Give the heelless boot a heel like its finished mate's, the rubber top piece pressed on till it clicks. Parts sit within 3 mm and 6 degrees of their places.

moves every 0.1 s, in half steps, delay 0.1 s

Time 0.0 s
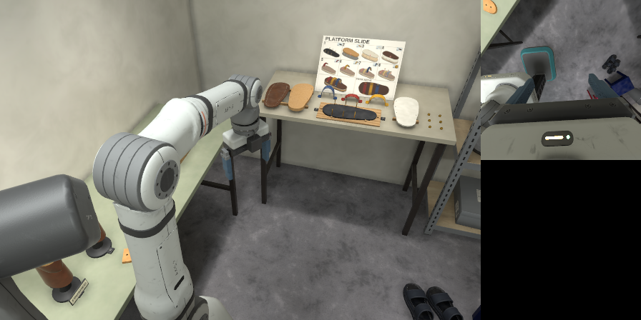C541 R499658425500600499582500557110e461581342

hold
B500500498
B500500493
B501500484
B502500472
B502500461
R502500499 B502500450
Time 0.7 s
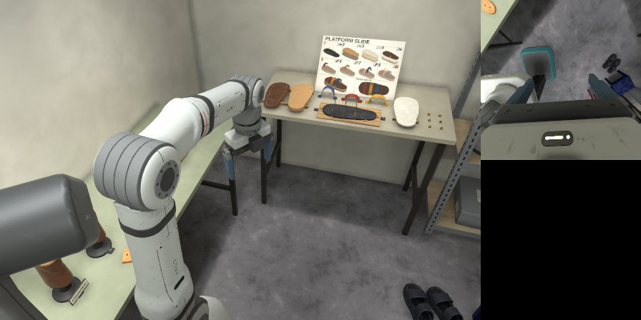C541 R501658424500600499583500555110e461581343

B503500440
B504500430
B504500421
B505500412
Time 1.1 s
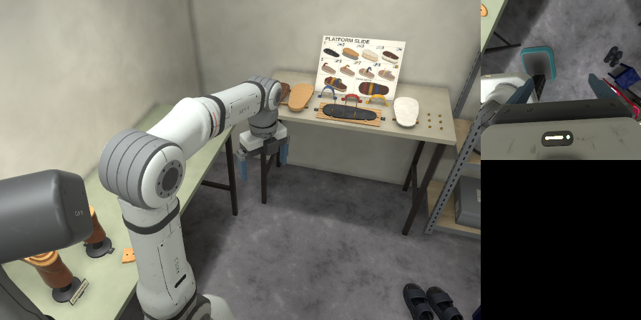C541 R511658421500600499589500546110e463581344

R502500499 B505500403
B506500396
B505500389
R499498498500502500500 B505500383
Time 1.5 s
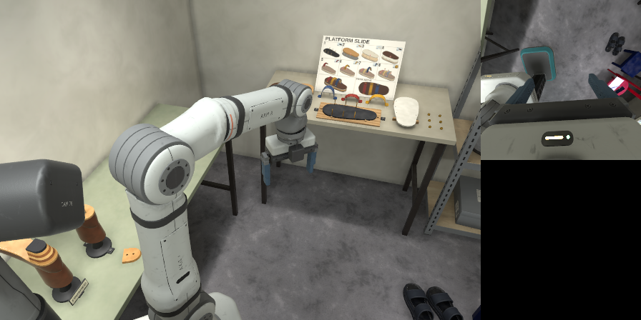C541 R528658413500600499595500530110e466581346

R499500498 B506498377
B506499374
B505501371
R495496493 B506498370
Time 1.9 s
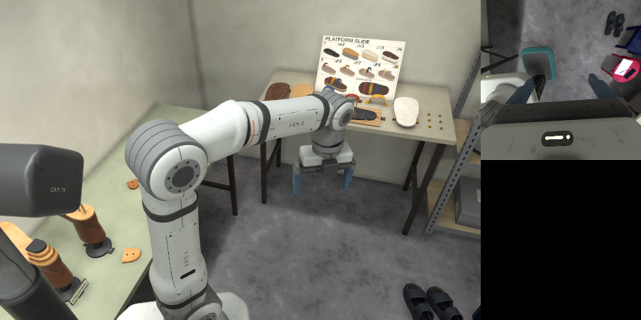C541 R546659399499600499600501507110e470581347

B508497373
B505502380
B504501381
B507496390
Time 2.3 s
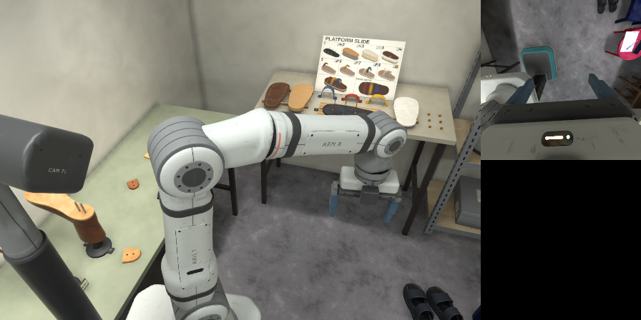C541 R562659376499600499598501479110e475581347

R519510510 B505500395
B503502399
B506497406
B506498411
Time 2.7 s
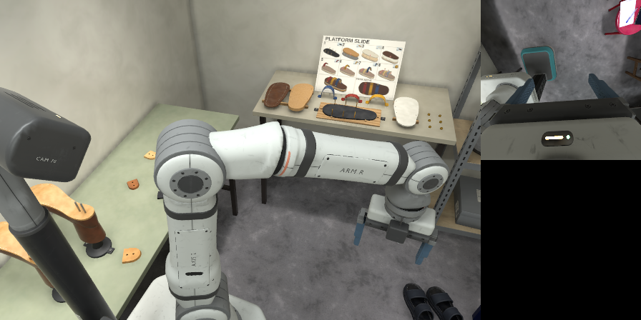C541 R568657353500600500590500456110e480581346

B504502419
B504499424
R503500501 B504498431
B501500440
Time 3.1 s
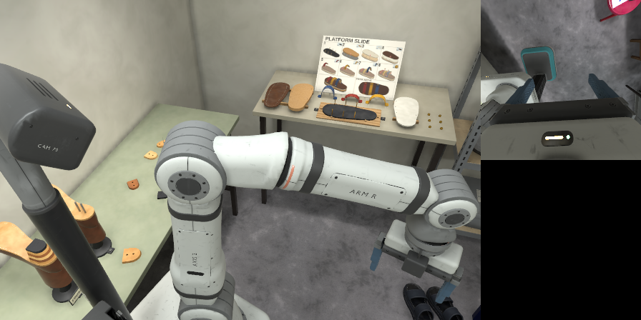C541 R573657336500600500580500441110e484581345

R490496502 B501500448
R494496502499498498500 B502498458
B502499466
R501500502 B501499477
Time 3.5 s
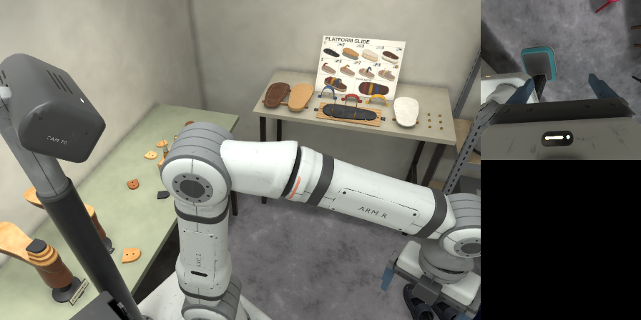C541 R574658325500600500574500432110e485581344

B502499487
B505499496
B510499506
B516499515
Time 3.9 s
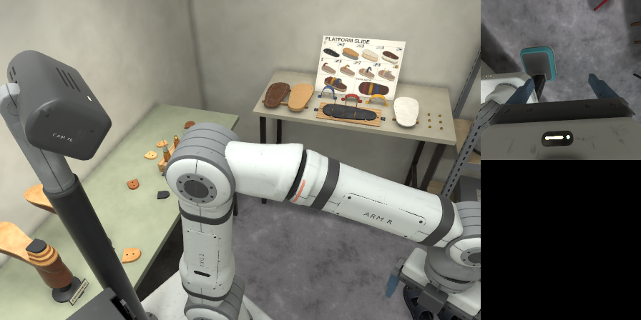C541 R575658323500600500572500431110e486581344

R501500502 B522500527
B528500541
R500500504 B534501551
R500500504 B539501560
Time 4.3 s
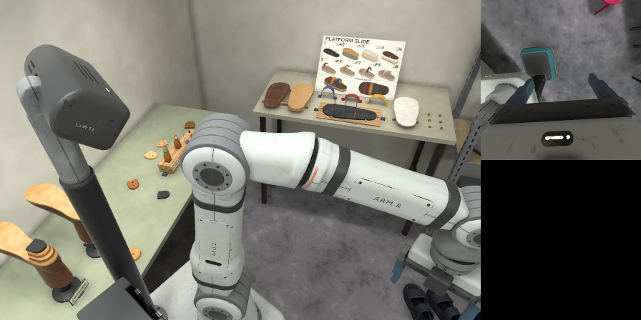C541 R580658332500600500574500433110e491581351

B543502569
B548503577
B551504583
B554505588
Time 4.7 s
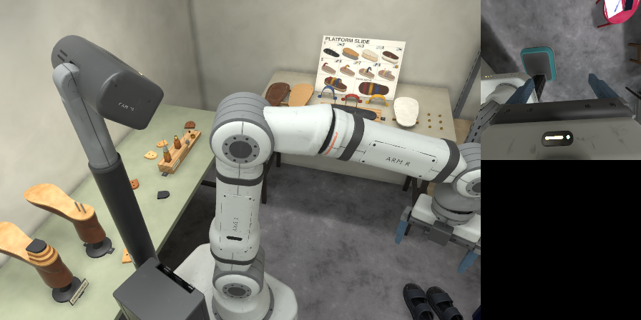C541 R591658357500600499581500441110e500581366

R501500502 B556506591
B559508594
B560508593
B561509594
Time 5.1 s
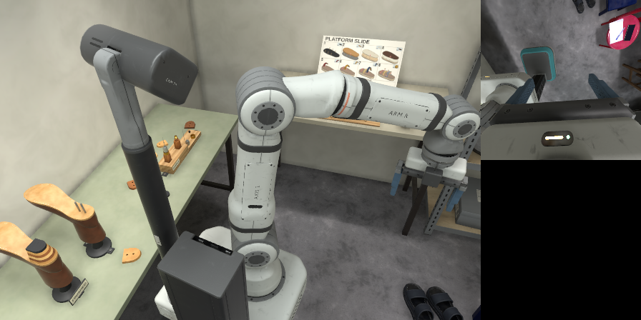C541 R600658395500600499590500456110e509581388

B561510592
B560511588
B558511584
B558513574
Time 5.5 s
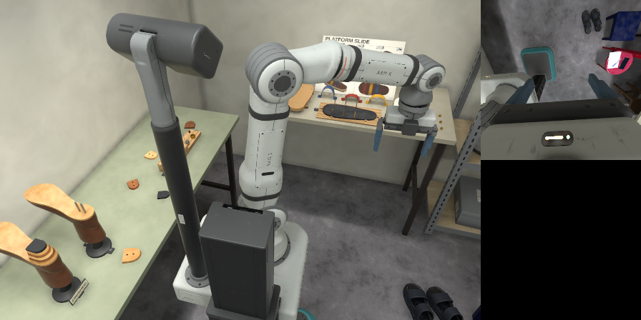C541 R602658440500600499597500476110e515581413

B556514566
B551511559
B548513552
B545515542
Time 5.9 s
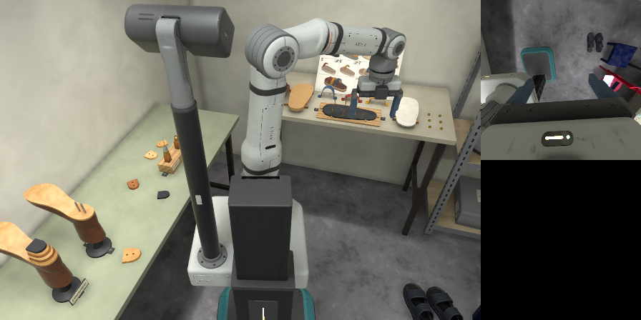C541 R596658481500600499600500496110e516581437

B540513539
R504500494 B536514535
B533515526
R494500502 B528515522
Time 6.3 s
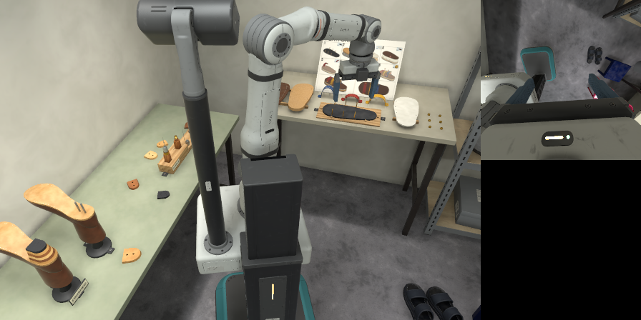C541 R588658507500600499600500509110e513581455

B523514516
R507500495 B517515506
R500500500 B511515498
hold
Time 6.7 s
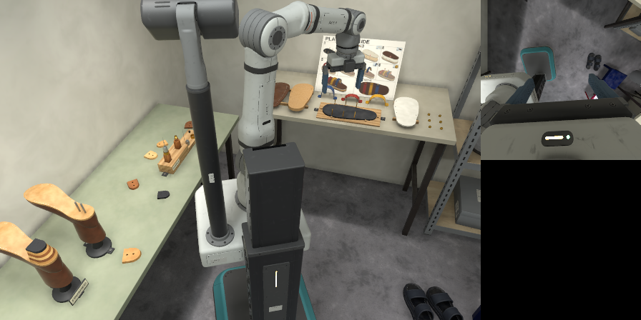C541 R582658522500600499599500515110e511581464

hold
hold
hold
hold
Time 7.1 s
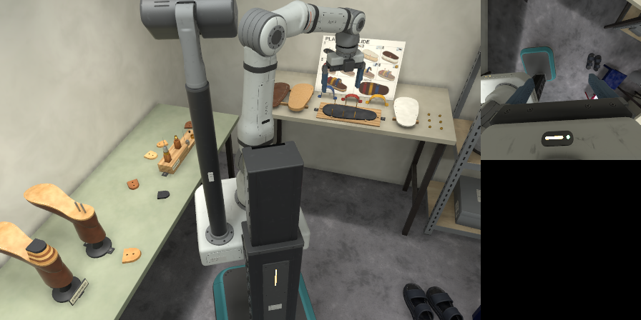C541 R582658522500600499599500515110e511581464

hold
R478506505500496500482 B500500500
R453514512500492500500
R423524518503486501500
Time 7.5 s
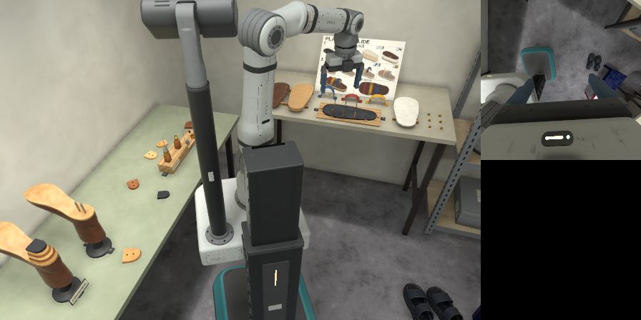C541 R580659522500600499599500517110e511581464

R403530526503484501500
R392536533500482500500
R389536530500480500500
R387536531501480502500
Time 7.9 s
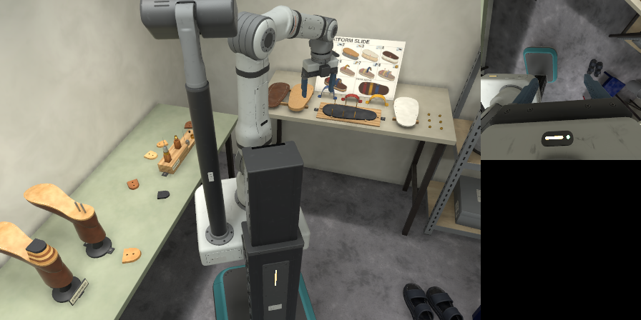C541 R561665527501600500596499528092e505581458

R387536531501480502500
R387536531501480502500
R386536529501480502500
R385536525501480502500
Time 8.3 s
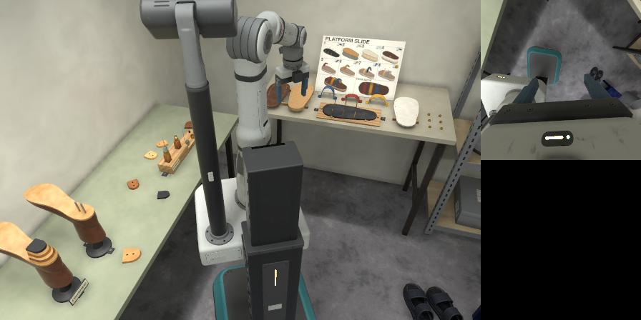C541 R538673533501600500591499541092e503581454

R386536522501478502500
R386536518501478502500
R385538514499480503500
R384540506499480503500
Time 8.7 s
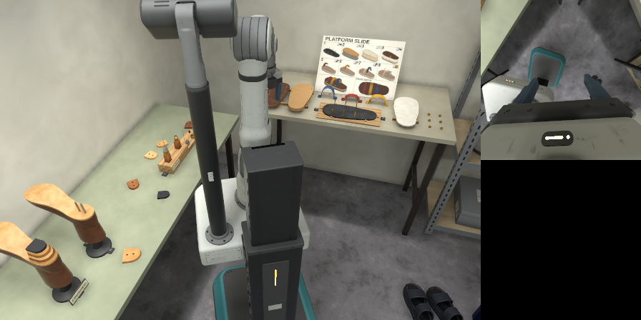C541 R516680537501600500584499554092e505581454

R383540500501478502500
R385538493501478502500
R386538484501478502500
R387540477501478502500
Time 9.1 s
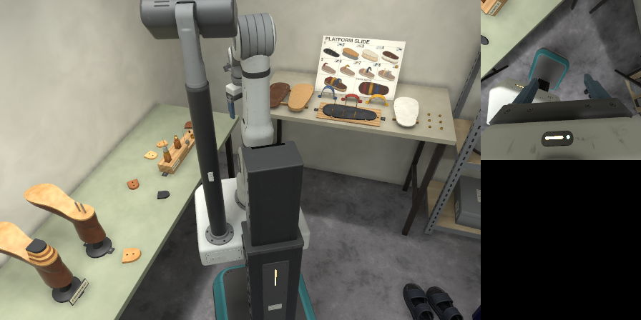C541 R493688537501600500576499566092e506581458

R388540468501478502500
R391538460499478503500
R395540454499478503500
R400540445499478503500
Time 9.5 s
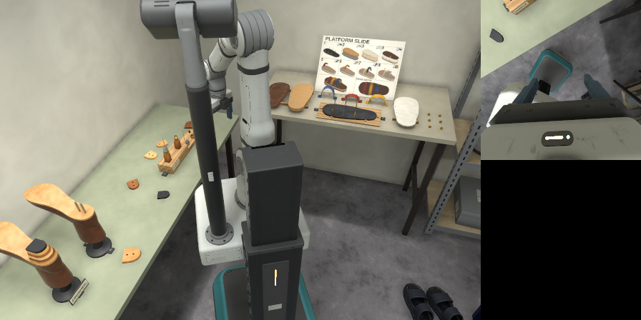C541 R471696530501600500565499576092e504581463

R404540438498480501500
R409540429498480501500
R413540425501478502500
R418540419501478502500
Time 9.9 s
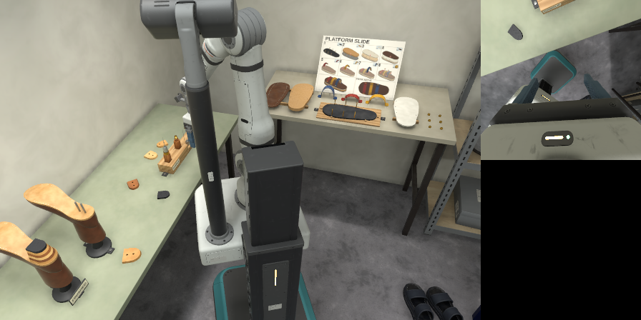C541 R452704517501600500553499585092e499581467

R421540416499478503500
R423540412498480501500
R427538411498480501500
R429538406498480501500
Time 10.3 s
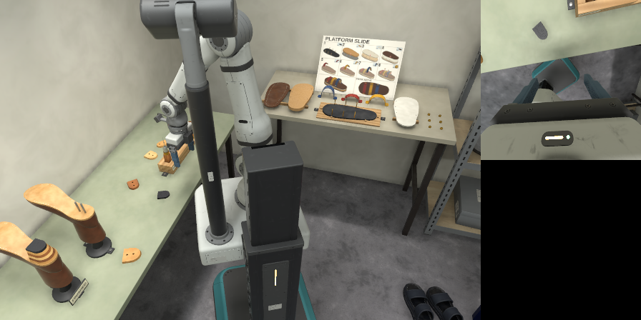C541 R437712500501600501540499592092e491582469

R431538405499478503500
R433538404499480503500
R437538403498480501500
R439538402498480501500
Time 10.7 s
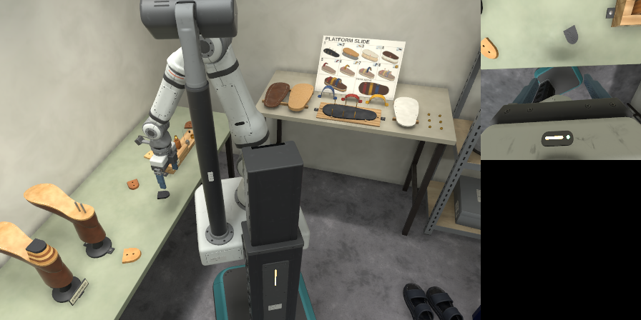C541 R424720481500600501527499596092e478585467

R437540403498480501500
R439542402498480501500
R440544401498480501500
R441548403498480501500
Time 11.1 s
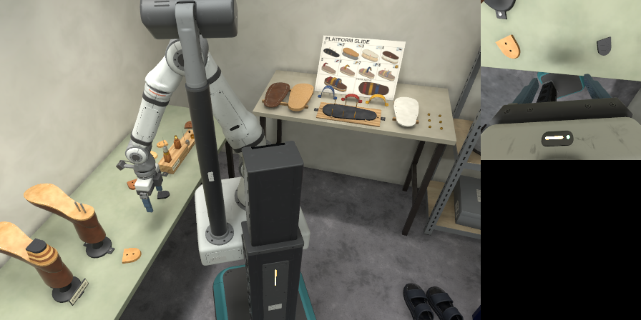C541 R412728461501600500513499599092e464590461

R442552405498480501500
R442556405498480501500
R443560407499480503500
R448562413501480502500
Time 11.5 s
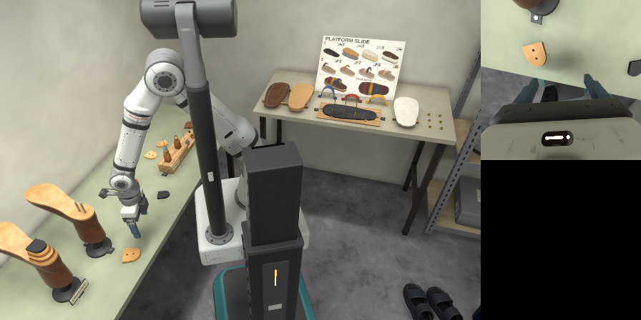C541 R402738442501600500499500600092e450598451

R454562424500482500500
R465554441498488501500
R476542462498492501500
R488526481
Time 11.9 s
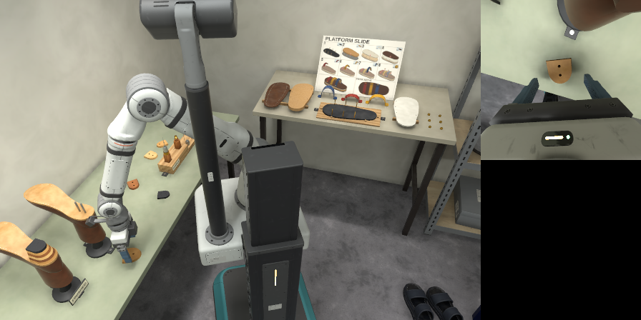C541 R394750428500600500488500599092e439609441

R494516491
R498508496
hold
R498500501500498500500
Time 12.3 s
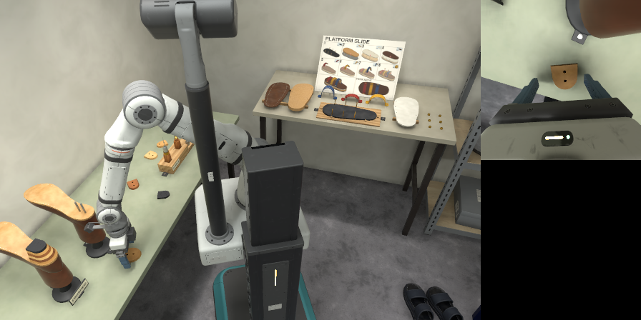C541 R393753426500600500487500599092e436612438

hold
hold
hold
R495510509500500500484
R488522513
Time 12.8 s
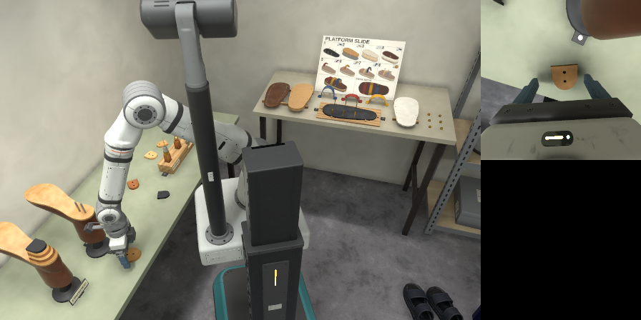C541 R392753426500600500486500599092e435613438

R488526513
R493522505
hold
hold
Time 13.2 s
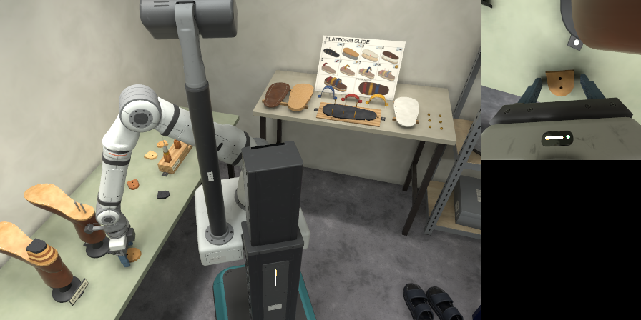C541 R390757428500600500486500599076e432616439

R500500500
R501500502500500500469
hold
R500500500
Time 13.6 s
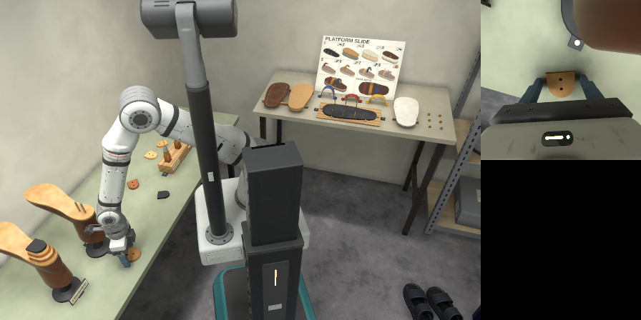C541 R390758428500600500486500599074e432616439

hold
hold
hold
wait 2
R503480501
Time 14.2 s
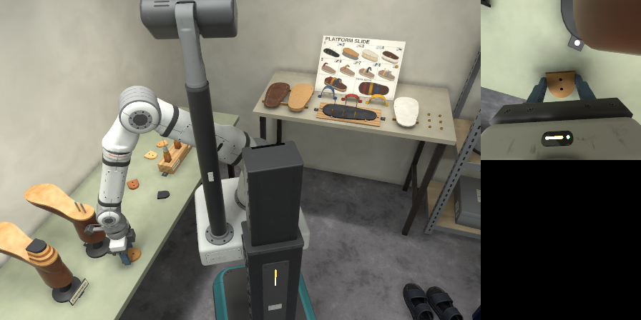C541 R390758428500600500486500599056e432616439

R507456501
R511424506498502501500
R513404510498504501500
R509392516500506500500
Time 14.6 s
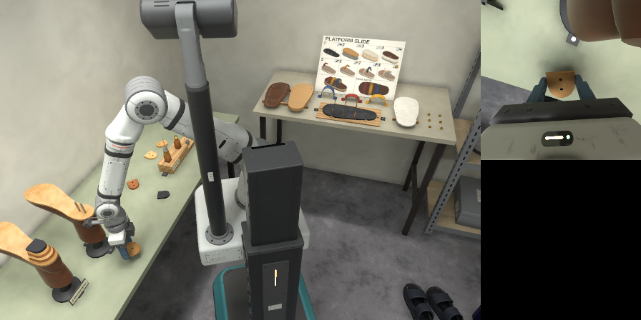C541 R392747429500600500487500599056e437611441

R504390520502508499500
R497390525500510500500
R490390530500512500500
R485392532499514498500
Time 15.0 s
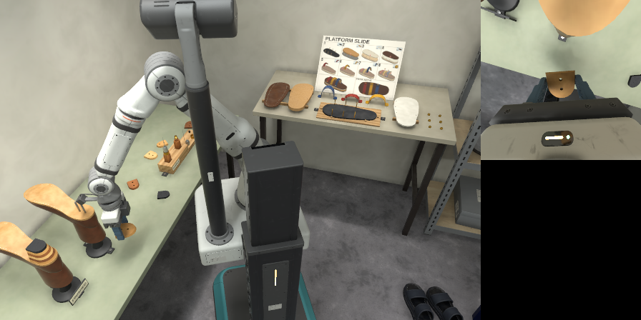C541 R392725433499600500493500600056e451598446

R478394535501516497500
R469400541500518500500
R458406545500520500500
R443416547500522500500
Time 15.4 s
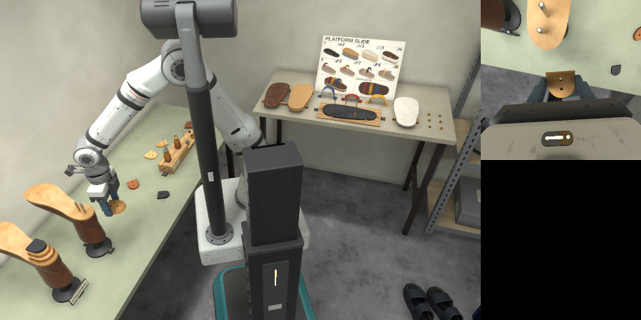C541 R387704441500600500505500600056e461591452

R429426544500526500500
R421444539500526500500
R420458530500524500500
R433476521502520499500
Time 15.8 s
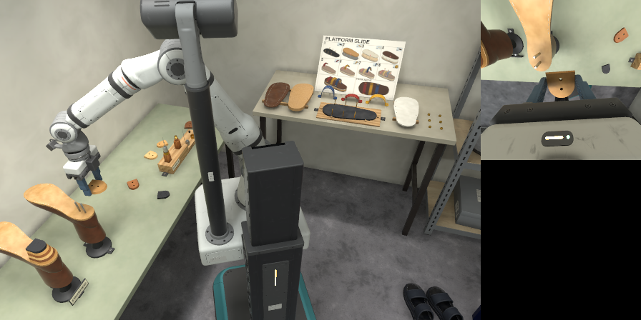C541 R373691449500600499522501598056e459592455

R453486511500514500500
R472496505501508502500
R484500502501504502500
R492502501
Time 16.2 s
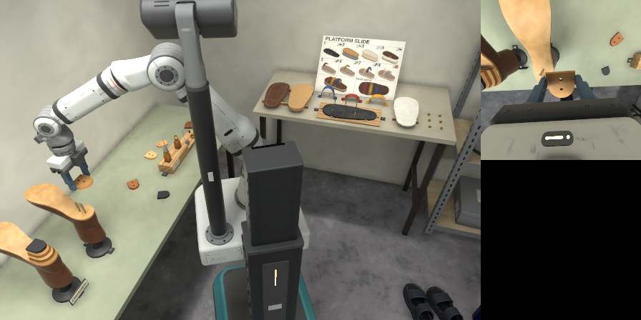C541 R364688451500600500531500595056e452597456

hold
hold
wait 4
R500500483
R498502464500502500500
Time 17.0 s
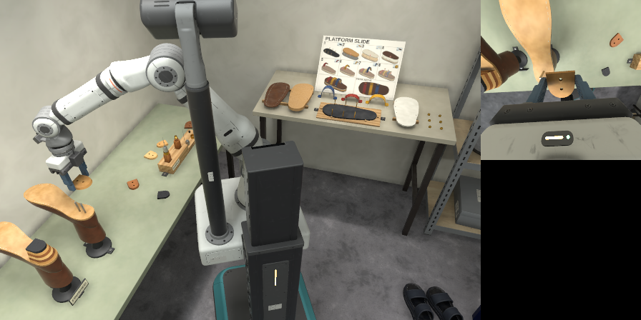C541 R364688451500600500531500595056e451597456

R497508445
R495516439
R496522452498502501500
R496524469
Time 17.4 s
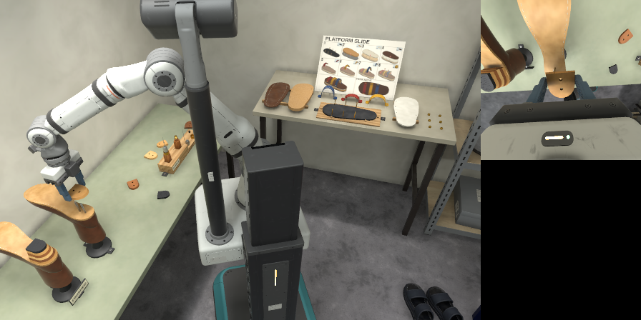C541 R363691441500600500532500595056e450598452

R499522487
R500516496
R500508500
hold
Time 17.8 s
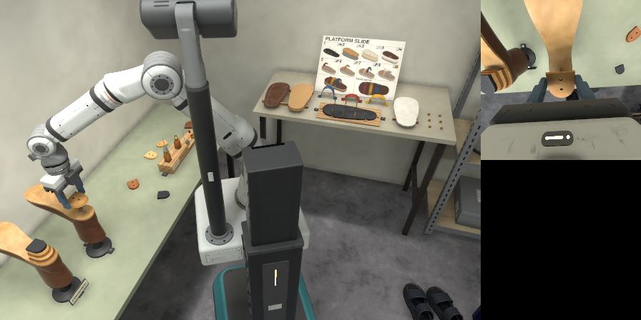C541 R363695438499600500532501595056e448599451

hold
R500500500
R500504500
R500508500
R500512500
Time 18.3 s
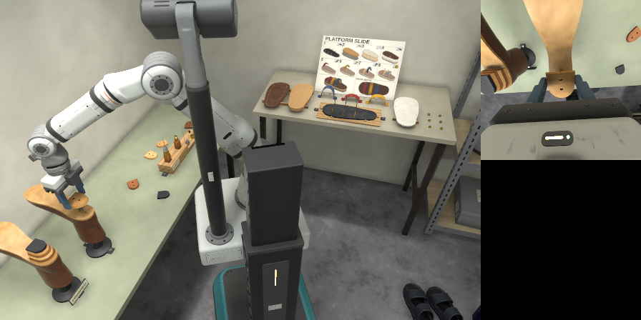C541 R363695438499600500532501595056e448600451

R500512500
R500512500
R500510500
R501510502501500497500
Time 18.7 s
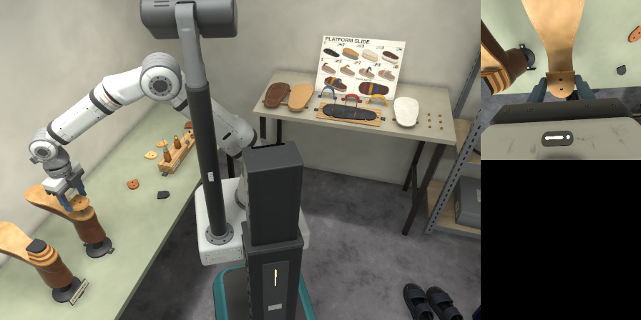C541 R363698438499600500532501595056e447600450

R503510501
R503512501
R501512502
R501512502
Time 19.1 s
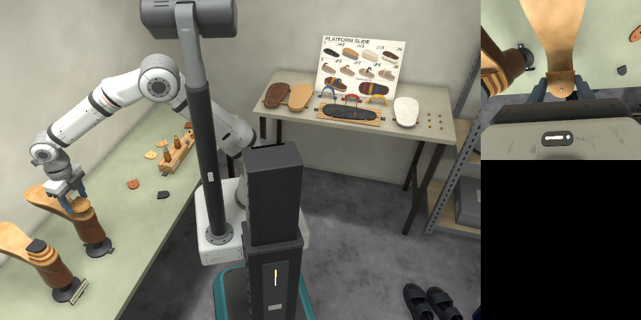C541 R363700438500600500532500595056e446601450

R501512502
R501512502
R503512501
R503512501
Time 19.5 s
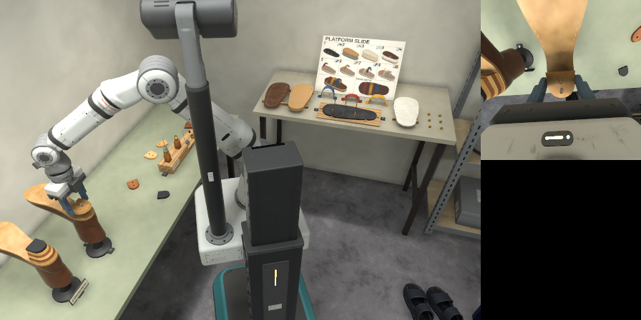C541 R363703438500600500532500595056e445602450

R501512502
R501512502
R501512502
R503512501
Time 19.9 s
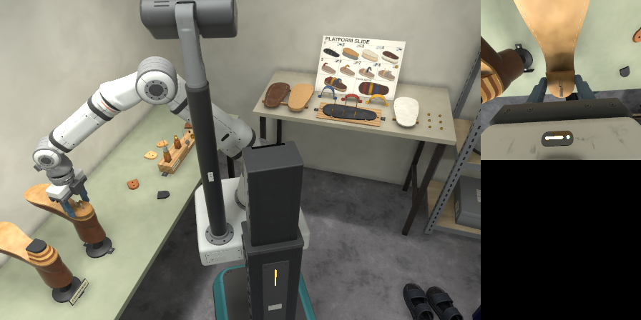C541 R363705438500600500532500595056e444603450

R503512501
R501512502
R501510502500500500516
R501506502
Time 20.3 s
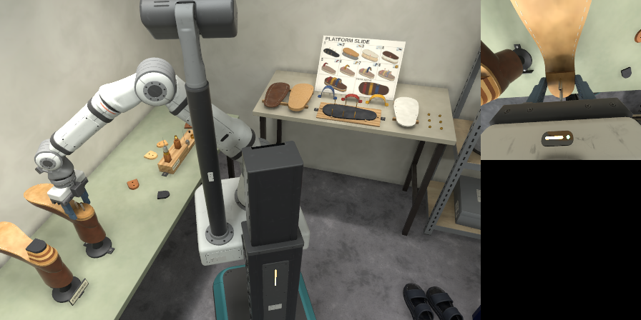C541 R363707438500600500532500595056e443603450

hold
hold
R499500498
hold
hold
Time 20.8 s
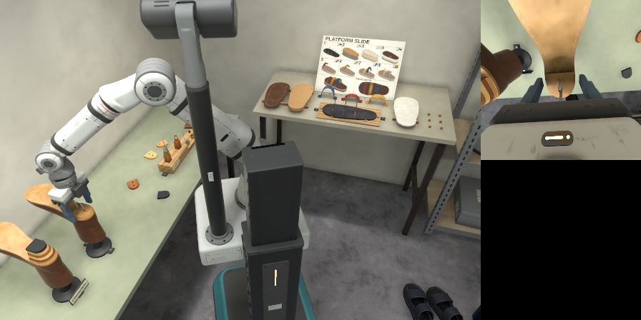C541 R363708438500600500532500595072e443603450

hold
R495478504
R487456510
R472438531500498500500
R462442556500494500500
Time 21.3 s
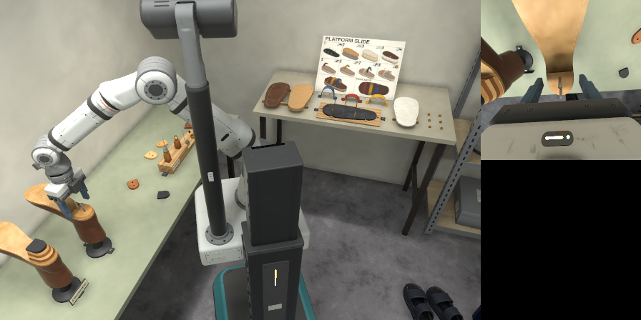C541 R361702439500600500532500595072e444603450

R474460586500484500500
R497484605500474500500
R522502614500468500500
R535512613501466502500
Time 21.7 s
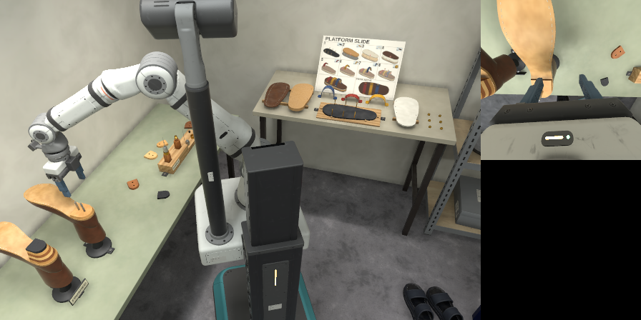C541 R357696457500600499520500598072e443603457

R543518612503466501500
R545520611502466499500
R545524611502466499500
R543526612500466500500
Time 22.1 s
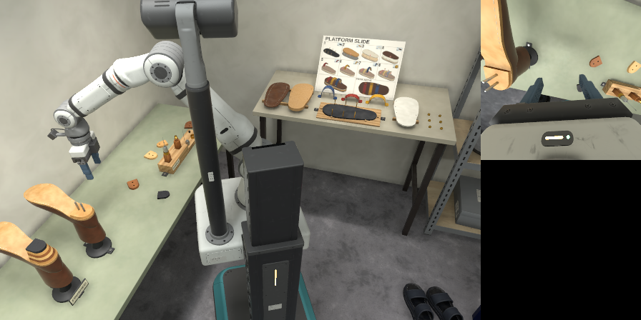C541 R366699479500600500496500600072e448600466

R545526611500466500500
R543526612502466499500
R541526613502466499500
R541526611503466501500
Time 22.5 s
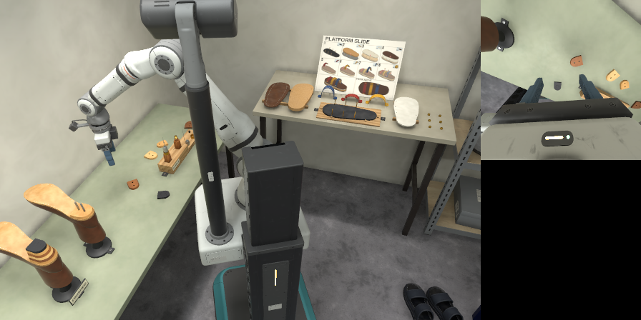C541 R374705502500600500473500596072e450599476

R542526610501466502500
R542528610502466499500
R543528612502466499500
R541528613502468499500
